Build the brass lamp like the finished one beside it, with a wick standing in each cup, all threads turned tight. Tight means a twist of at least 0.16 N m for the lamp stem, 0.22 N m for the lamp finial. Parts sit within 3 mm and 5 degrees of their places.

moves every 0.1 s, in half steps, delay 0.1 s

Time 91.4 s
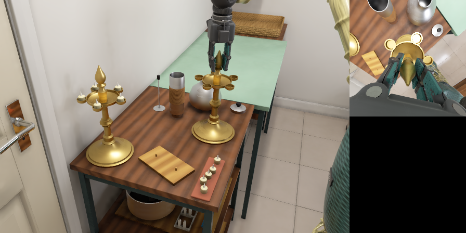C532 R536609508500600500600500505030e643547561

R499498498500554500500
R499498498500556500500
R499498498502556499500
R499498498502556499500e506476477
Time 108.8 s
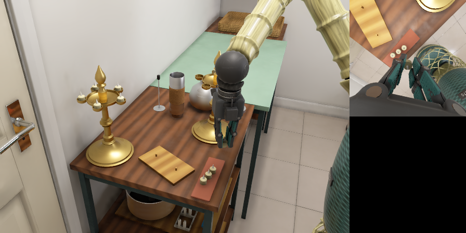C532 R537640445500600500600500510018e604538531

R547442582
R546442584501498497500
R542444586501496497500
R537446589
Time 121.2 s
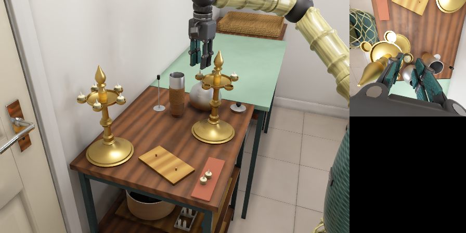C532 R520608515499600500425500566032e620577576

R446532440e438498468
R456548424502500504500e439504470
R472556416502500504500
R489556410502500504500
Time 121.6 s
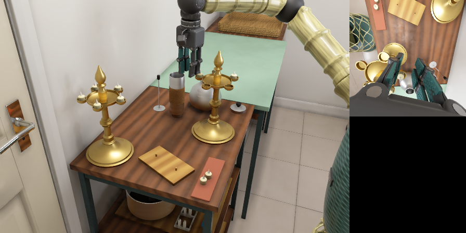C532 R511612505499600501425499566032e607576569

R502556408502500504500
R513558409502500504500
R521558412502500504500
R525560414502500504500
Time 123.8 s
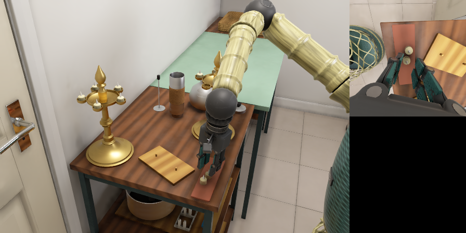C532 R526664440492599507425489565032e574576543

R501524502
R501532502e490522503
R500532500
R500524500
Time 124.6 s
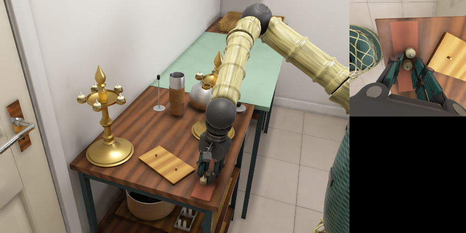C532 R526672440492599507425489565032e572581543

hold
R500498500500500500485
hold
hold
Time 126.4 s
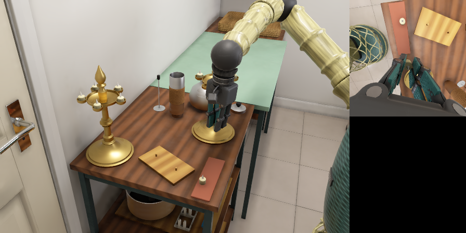C532 R533637464496600504431495572018e600572562

R519414566497508495500e561498534
R524420571497506495500
R531436576498506496500
R536456578499506498500
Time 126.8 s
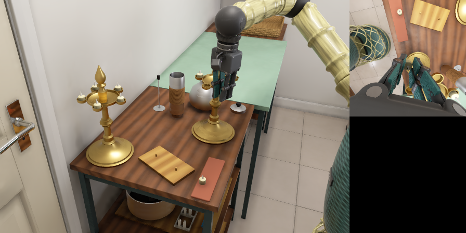C532 R538618479499600501435498576018e615571570

R533480566499504498500
R525502546
R511510523501502497500
R503510505
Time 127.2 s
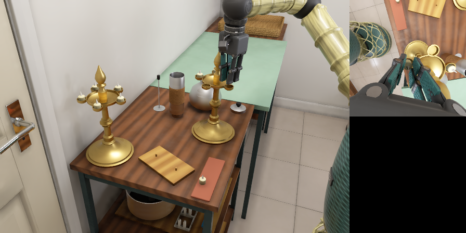C532 R545613493499600499437500577018e628575577

R499508498
R499506498
hold
hold
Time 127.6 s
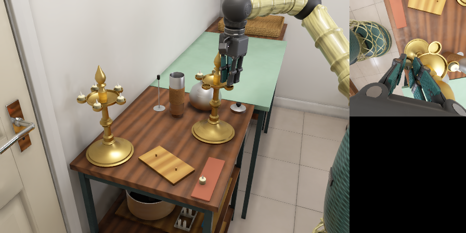C532 R545615494500600500437500578018e628575578

hold
R498508501
R499516503
R499516503
R500510500
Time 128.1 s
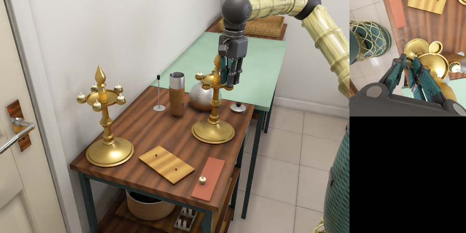C532 R545617494500600500437500578018e628576578

hold
R500502500
hold
hold
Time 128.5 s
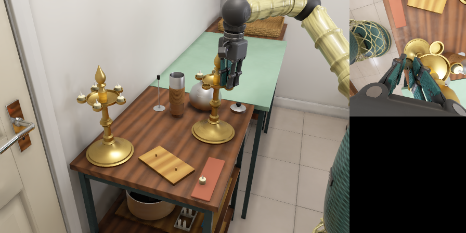C532 R545618494500600500437500578018e628577578

R499500498500500500513
hold
hold
hold
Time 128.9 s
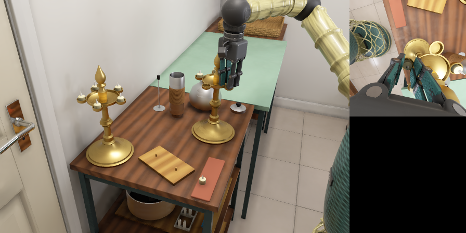C532 R545618494500600500437500578031e628577578

hold
R500492500
R500482500
R498464496500502500500e496490493
R495450489500504500500e491482487
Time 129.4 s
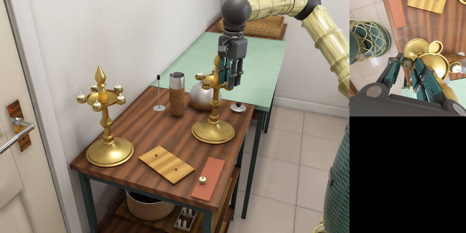C532 R545617495500600500437500578031e629576578

R487454473500506500500e480472477
R480472454500508500500e465468470
R469504433500510500500e448470463
R465536419500512500500e437476457
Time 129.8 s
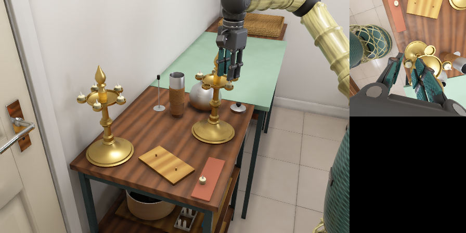C532 R542608489500600500441500581031e624571574

R466558417500514500500e432484457
R469570419501516502500e433490459
R473578422501518502500
R475582426498518501500
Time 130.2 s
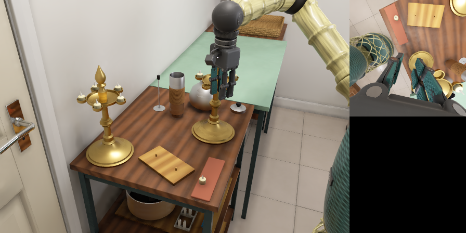C532 R535619472500600500450500586031e610566564

R476584429498516501500
R475584430498516501500
R474584428499518503500
R474582428501518502500
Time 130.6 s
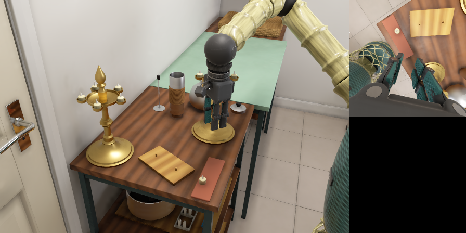C532 R529637456501600500461500592031e595566554

R474582428500516500500e426518445
R472580429498514501500
R475574441498510501500
R483560457499508503500
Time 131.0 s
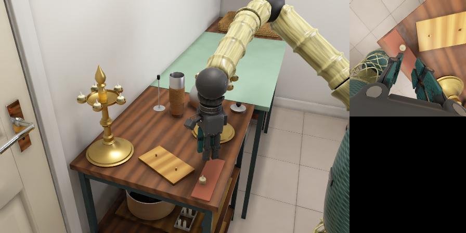C532 R523654440501600500473500596031e579569542

R493538477
R496518493
R500508500
R500506500
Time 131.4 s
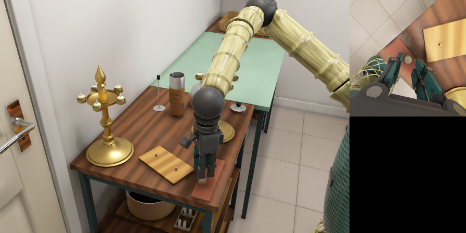C532 R521663435500600500476500597031e573571536

hold
hold
hold
R500512500
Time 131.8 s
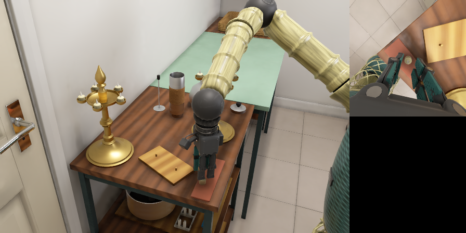C532 R521664435500600500476500597031e573571536

R497526499
R496534500
R497532499
R500522500
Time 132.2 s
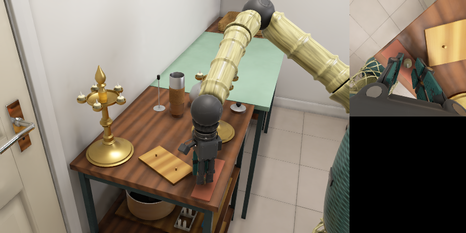C532 R520670435500600500476500597031e571573536

R500512500
R500504500
R500502500
hold
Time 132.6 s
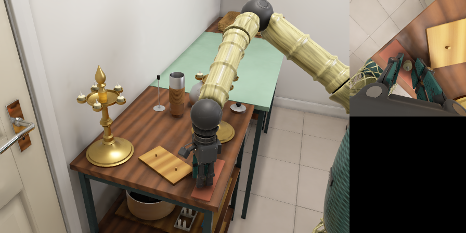C532 R520672435500600500476500597031e570575536

hold
R500498500500500500485
hold
hold
hold
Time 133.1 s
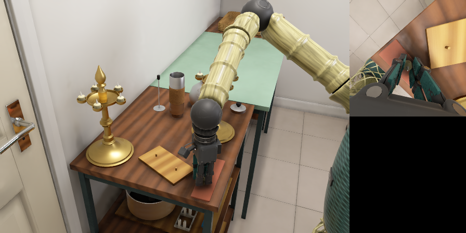C532 R520672435500600500476500597019e570575536

hold
R500494500
R502484504500502500500
R503464519500506500500
R502446537500512500500
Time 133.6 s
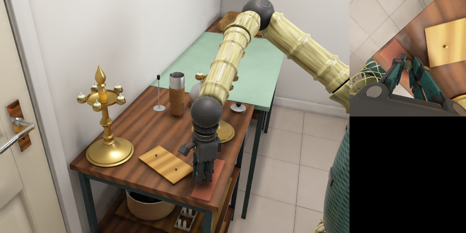C532 R520670435500600500477500597019e571574536

R503432556500520500500
R503422570500526500500
R503414574502532499500e570470548
R505412573502534499500
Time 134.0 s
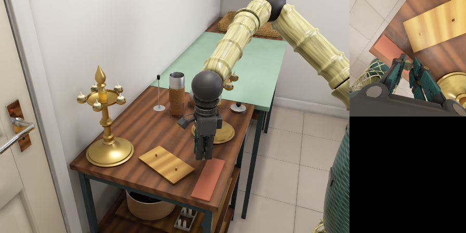C532 R521654449500600500493500600019e582568544

R504416572502534499500
R504414572500536500500
R504412572500536500500
R504412572502536499500
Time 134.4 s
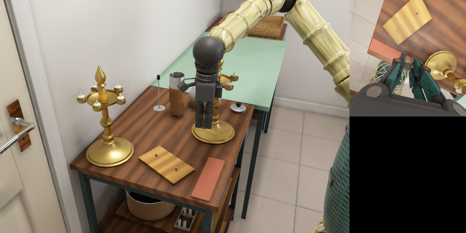C532 R522635464499600499520501598019e598562553

R505414573502534499500
R506418575502532499500e559488525
R507432583502530499500
R509448587502526499500
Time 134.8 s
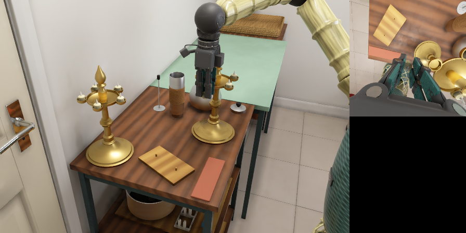C532 R523617481499600499544501590019e612557559

R511474573502520499500
R510498553502514499500
R502512528
R500512509
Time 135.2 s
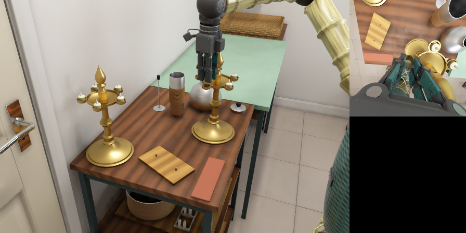C532 R525613495500600500555500583019e622559564

R499508498
R501504497
hold
R500500500
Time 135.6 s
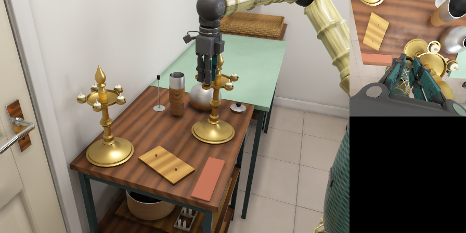C532 R525615495500600500555500583019e623559565

hold
hold
R497510499
R497518499
R498518501
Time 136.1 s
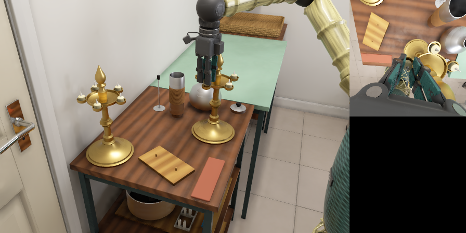C532 R525616496500600500555500583019e622559565

R500512500
hold
R499502498
hold
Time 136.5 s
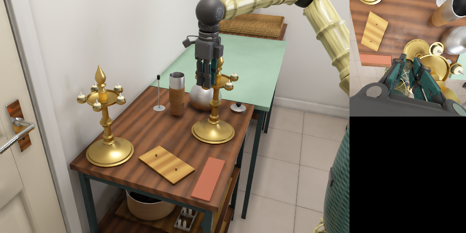C532 R525618496500600500555500583019e622560565

hold
R500500500500500500513
hold
hold
hold
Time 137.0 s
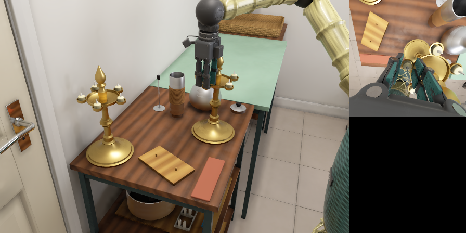C532 R525618496500600500555500583032e622560566

R499498498
R499494498
R500486500
R502472499
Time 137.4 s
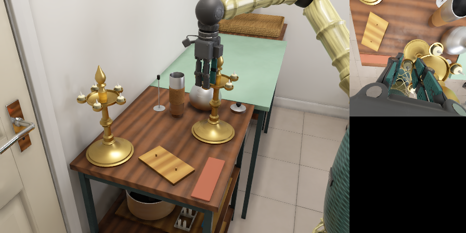C532 R525618496500600500555500583032e622560565

R504456494
R509438478e503480487
R513428463
R515432444
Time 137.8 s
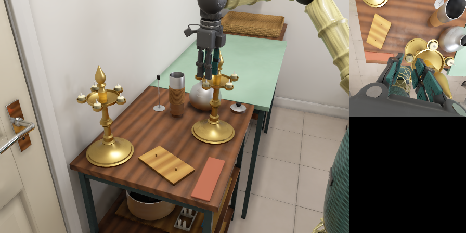C532 R526607493500600500555500583032e623557563

R514442424
R509454413
R504462413
R501470430
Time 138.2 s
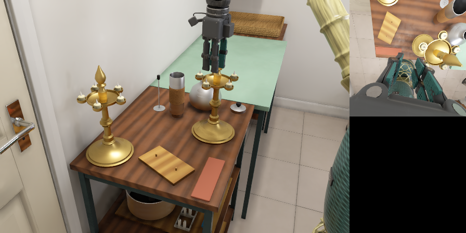C532 R529595476500600501555500583032e620548555

R501478448
R502486468
R501490484
R502494495
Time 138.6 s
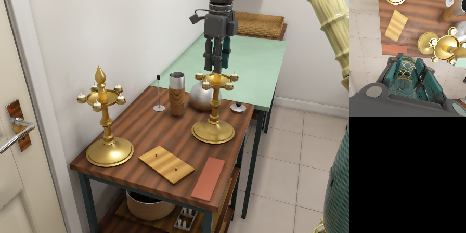C532 R529591467500600501555499583032e617543547

hold
hold
R499500498
hold
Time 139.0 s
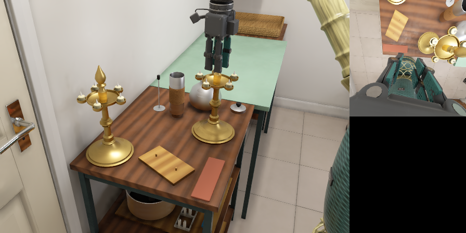C532 R529590466500600500555500583032e617542547

hold
hold
hold
hold
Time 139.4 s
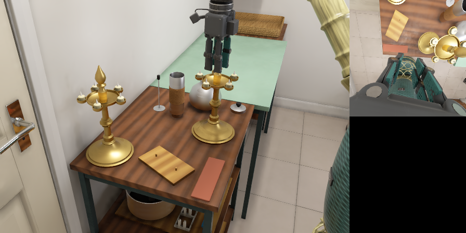C532 R529590466500600500555500583032e617542546

done
